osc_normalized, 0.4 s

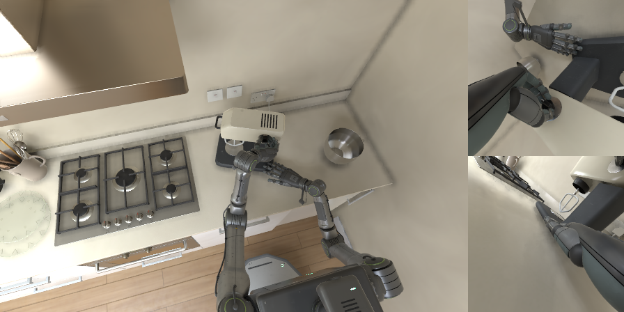R 621 -155 -23, 27 24 -93, 71 61 36, 34, tips 66 123 89, 32 167 120, 5 183 121, -21 173 116, -47 145 103. L 744 -63 289, 89 -33 -31, 44 74 51, 21, tips 18 -37 148, 25 -76 149, 5 -76 150, -15 -70 145, -33 -72 130. Camera 219 249 1303, 43 -13 -89, -25 -97 2

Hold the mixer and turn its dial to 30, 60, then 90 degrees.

[0.000, -0.002, 0.000, 0.000, 0.000, 0.000, 0.45, 0.000, 0.000, 0.000, 0.000, 0.000, 0.000, 0.000, 0.000, 0.000, 0.000, 0.000, 0.000, 0.000, 0.000, 0.000, 0.003, 0.000, 0.001, 0.009, -0.007, -0.002, 0.62, -0.018, 0.158, 0.050, 0.005, -0.096, 0.029, -0.006, -0.074, 0.031, 0.000, 0.000, 0.000, 0.000, 0.000, 0.000]
